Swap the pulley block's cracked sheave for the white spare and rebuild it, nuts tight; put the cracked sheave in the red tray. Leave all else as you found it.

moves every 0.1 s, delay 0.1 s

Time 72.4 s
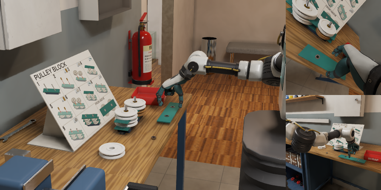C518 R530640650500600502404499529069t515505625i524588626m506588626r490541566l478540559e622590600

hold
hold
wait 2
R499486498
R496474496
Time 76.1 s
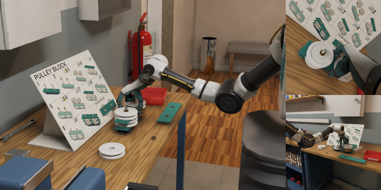C518 R488638623500600500404500529051t515514624i524580625m506580625r490541565l479540558e577606574

Rr500500497
Rt502534491i498481497m499480495r500500497l500500498
Ri498482497r500500497l500500498
Rr500500497l500501498
hold
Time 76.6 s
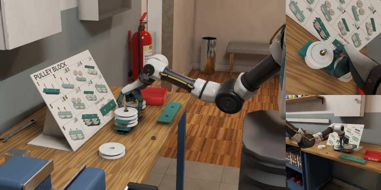C518 R488638623500600500404500529050t515514624i523579625m506579626r490540561l479540555e577606574

Rt503534491r500501497l500501498
R501497499
R501489499
R501479499r500501498l500501498
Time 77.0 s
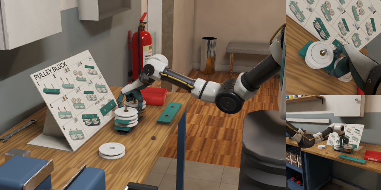C518 R489638623500600500404500529050t515515624i523579625m506580626r490541557l478541552e577606575

R500470499
R501464499500500501500
R501462498
R501464498
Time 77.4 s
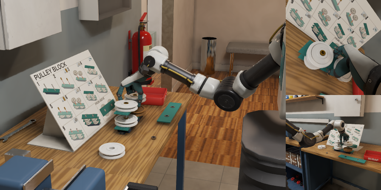C518 R488627623500600500404500529050t515514624i523579625m506579626r490542556l478542551e576603577

R503468494
R507474489
R513486479
R519500470
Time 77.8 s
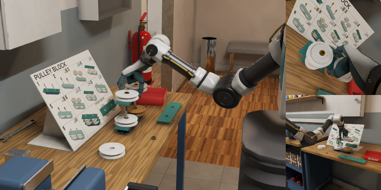C518 R491618619500600500404500529050t515514624i523579625m506579626r490542556l478542551e578603578

R523511463
R523516461
R523519461
R523520461
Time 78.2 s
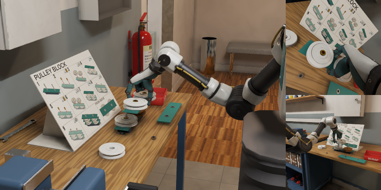C518 R499624607500600500404500530050t516514624i523579625m506579626r490542556l478542551e586611573

R524520461
R523520462
R519522469
R513523478
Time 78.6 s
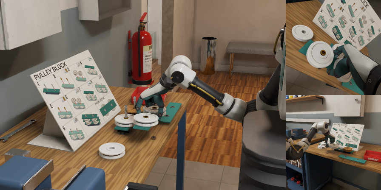C518 R508634592499600500404499530050t516514625i523579625m506579626r490542556l478542551e598620562

R507523488t501535491r499501500
R502520495
R500511499
hold
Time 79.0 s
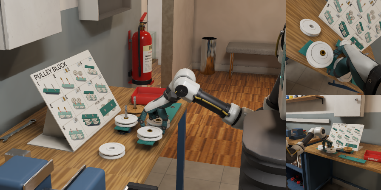C518 R511645588500600500404500530050t515514625i523579625m506579626r490543556l478542551e604624554

R501496498
hold
hold
hold
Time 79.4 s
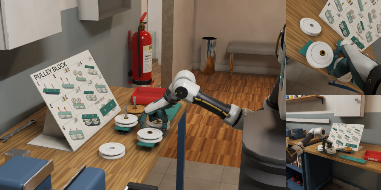C518 R511645588500600500404500529050t515514625i523579625m506579626r490543556l478542551e604624554

hold
R500500499501500499500
R499505498503500499500
R500506498
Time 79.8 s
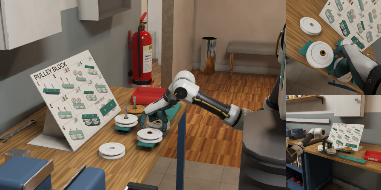C518 R511647588501600501404500529050t515514625i523579625m506579626r490543556l478542551e603625553

R500503498
R501500499
hold
hold
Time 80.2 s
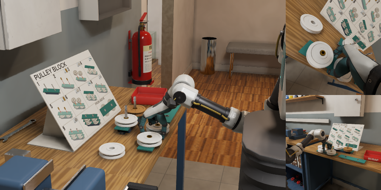C518 R511649588501600502404500529050t515514625i523579625m506579626r490543556l478542551e603625552

R501499499t500518497i500491499m500490497
Rt500499500i500499500m500499500
Rt500498500i500502500m500502500
Rt500497500i500504500m500504500
Rt500490500i500510500m500510500r500499502l500499501
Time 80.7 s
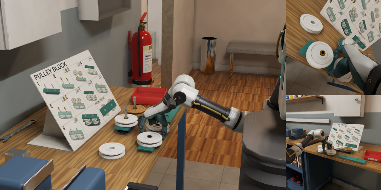C518 R511649588501600502404500529055t515511625i524581625m506581626r490543556l478542551e603625552

Ri500511500m500509499r501497503l501498505
Rt500495500i500504500m500504500r500498506l500499504
Rt500501500i500499500r500499504l501498504
Rm500499500r500500503l501499504
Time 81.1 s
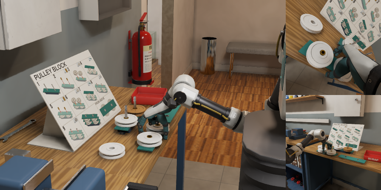C518 R511649588501600502404500529072t515503625i524590625m506589626r490540561l478540555e604625552

Rr500500502l501499504
Rr500500502l500500502
Rr500500502l500500502
Rr500500502l500500501
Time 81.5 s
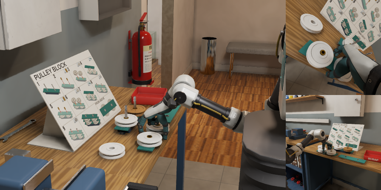C518 R511649588501600502404500529069t515505625i524589626m506589626r490540565l479539560e604625552

Rr500500502
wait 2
R500492499
R500481499
R500472499
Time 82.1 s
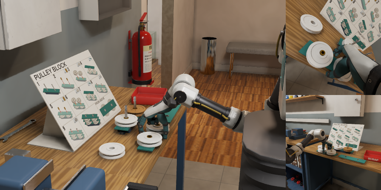C518 R511646588501600502404500530069t515505625i524589626m506589626r490540566l478539560e603625552

R500471499
R500478499
R500488499
hold
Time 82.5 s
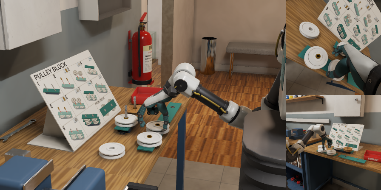C518 R511638588501600502404500529069t515505625i524589626m506589626r490540566l478539560e600624554

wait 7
R499499499
hold
hold
hold
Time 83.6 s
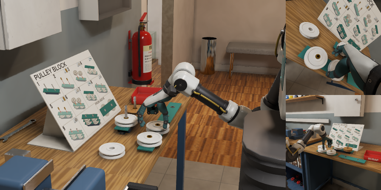C518 R510638588501600502404500529069t515505625i524589626m506589626r490540566l478539560e600624555

R500486499t500488500i500513500m500513500
R500473500t500483499i500515500m500518500
R498462506
R495461513i500505498
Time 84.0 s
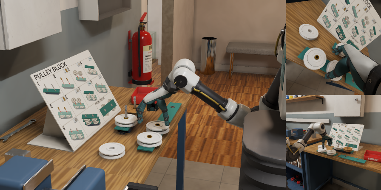C518 R510631588501600502404500530096t515491624i524603625m506603626r490540566l478539560e597622558

R490466526i500503499
R486476537499500500500
R484491545
R483503548
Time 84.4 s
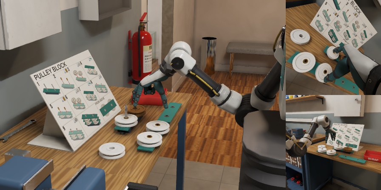C518 R507620598501600502404500529096t515488623i524604625m506606626r490540566l478539560e592616569

R483510549499500501500
R482513550
R482513549
R483514546
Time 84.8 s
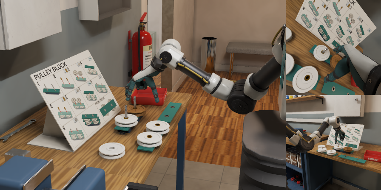C518 R499623618501600500404501529096t515488623i524606624m506606626r490540566l478539560e588607580

R487516538
R491520527500500501500
R495523514
R498525504
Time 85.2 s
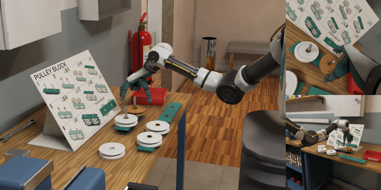C518 R493632636500600499404501529096t515488623i524606624m506606626r490540566l478539560e578599583

R500524499
R501521498
R501512498
R501504498501500500500
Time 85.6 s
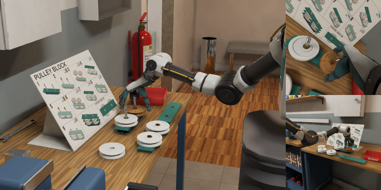C518 R493642636500600499404500529096t515488623i524606624m506606626r490540566l478539560e578601581

hold
hold
hold
hold
hold
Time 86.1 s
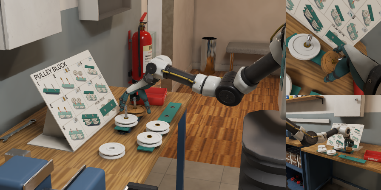C518 R493642636500600500404500529096t515488623i524606624m506606626r490540566l478539560e578601581

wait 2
Rt500511502i500495501m500495500
hold
Ri500494501
Rt500505500i500495500m500496500
Rt500499500i500499500m500496500
R501497499i500501500m500496500
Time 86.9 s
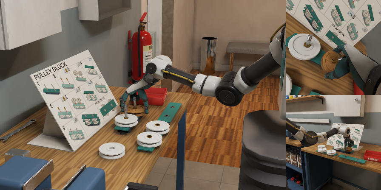C518 R493642636500600500404500529086t515498624i524599625m506600626r490540566l478539560e578601581

Rt500502500i500499500m500501500
Rt500511501i500494501m500497500r500500499l500500499
Rt500519501i499491501m500492500r500500497l501500497
Rt501522501i499488502m500489500
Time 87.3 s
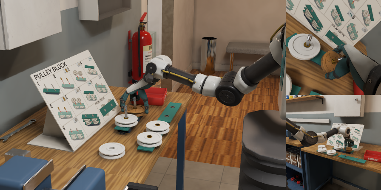C518 R493642636500600500404500529084t515499625i524598625m506599625r490540565l479539558e578601581

Rr500500497l501501497
Rt501521500i499488501r500500497l501501497
Rm500490500r500500497
Rr500500497l500500498
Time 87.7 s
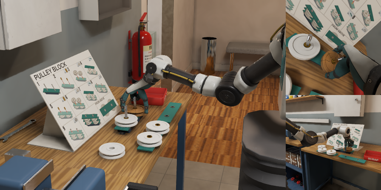C518 R493642636500600500404500529083t515500625i524597625m506598626r490540561l479540555e578601581

hold
Rr500501497l500500498
R501489498
R501477498
R500462499r499501499l500501499
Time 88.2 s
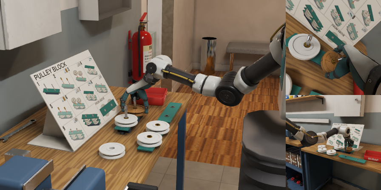C518 R493641636500600500404500529083t515500625i524597625m506598625r490541557l479540552e579601581

R500453499
R503450501
R507452504500501500500r500502499l500501499
R517464513500505500500
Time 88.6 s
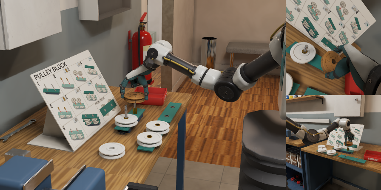C518 R493622637500600500404500529083t515500625i524597625m506598625r490541557l478541551e578596586

R531481526500511500500
R542495535499514500500
R545501538499515500500
R544502538500515500500
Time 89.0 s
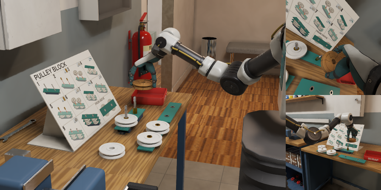C518 R506616648500600500410500543083t515500625i524597625m506598625r490543556l478542551e591593594

R543502537501515500500
R543502537501514500500
R545502538500515500500
R544502538500515500500
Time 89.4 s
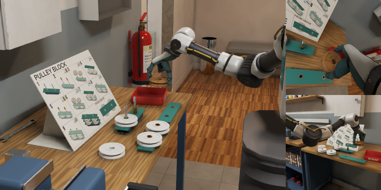C518 R523618664500600500421500561083t515500625i524597625m506598625r490543556l478542551e606587602

R544502537500515500500
R543502537501514500500
R544502537501514500500
R539502532501513500500
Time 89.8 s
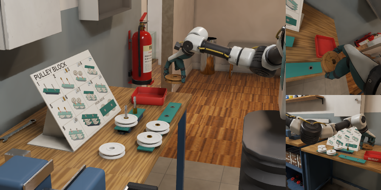C518 R539620678500600500433500575083t515500625i524597625m506598625r490543556l478542551e614582605

R531501524500510500500
R519499514500506500500
R508498505
hold
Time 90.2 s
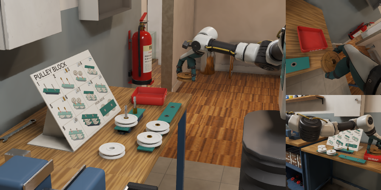C518 R552621690500600500445500584083t515500625i524597625m506598625r490543556l478542551e617577607

R500498498
hold
hold
B501499502
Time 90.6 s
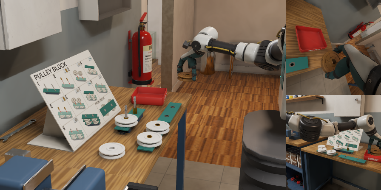C518 R551621690500600500445500584083t515500625i524597625m506598625r490543556l478542551e617578607

R501497498500501500500 B506492513
R500498498 B513481530
B520470545
B523466552
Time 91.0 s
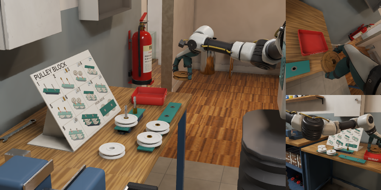C518 R539620691499600500441499581083t515500625i524597625m506598625r490543556l478542551e604578615

B521469547
B515479533
hold
hold
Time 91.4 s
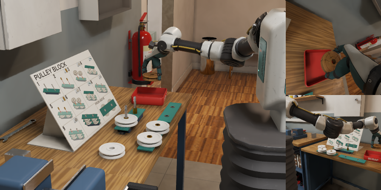C518 R508624697500600499432501573083t515500625i524597625m506598625r490543556l478542551e589577626

hold
hold
hold
hold
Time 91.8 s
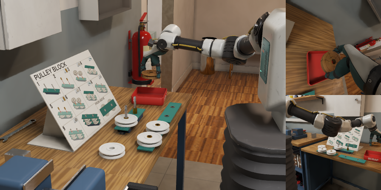C518 R510620694500600500432500573083t515500625i524597625m506598625r490543556l478542551e589577625

hold
hold
hold
hold
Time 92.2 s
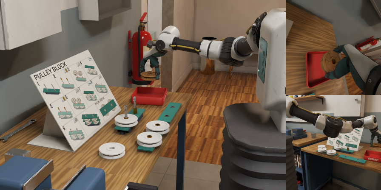C518 R509622696500600499432500573083t515500625i524597625m506598625r490543556l478542551e588578625

hold
hold
hold
hold
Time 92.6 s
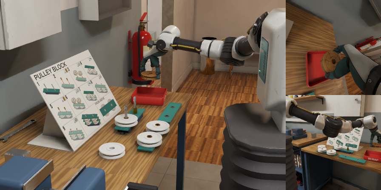C518 R510621695500600500432500573083t515500625i524597625m506598625r490543556l478542551e588578625

hold
hold
hold
R501506497
R500515497
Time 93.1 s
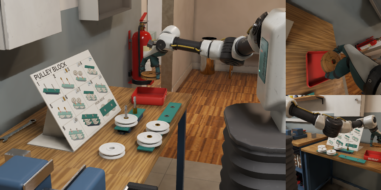C518 R509621695500600500432500573083t515500625i524597625m506598625r490543556l478542551e588578625

R500522496
R499522496
R500523496
R499523496
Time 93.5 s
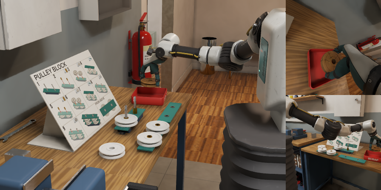C518 R509632694500600499432500573083t515500625i524597625m506598625r490543556l478542551e586584622

R500522497t499521500
R499522496
R500522496
R500520497
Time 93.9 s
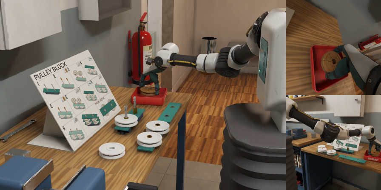C518 R508643694500600499432500573083t514500624i524597625m506598625r490543556l478542551e582588618

R500514498501500500500t502521501
R500509497
R501502498
hold
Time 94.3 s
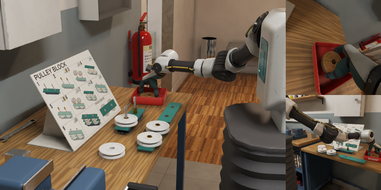C518 R508648693500600500432500573083t514500625i524597625m506598625r490543556l478542551e580590616

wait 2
R501498498t501516500i499491501m500492500
Rt500505500i500497500m500497500
Rt500499500i500501500m500501500
Rt500497500i500503500m500504500
Rt500496501i500502501m500505500
Rt500494500i500505500m500505500r500498504l500499504
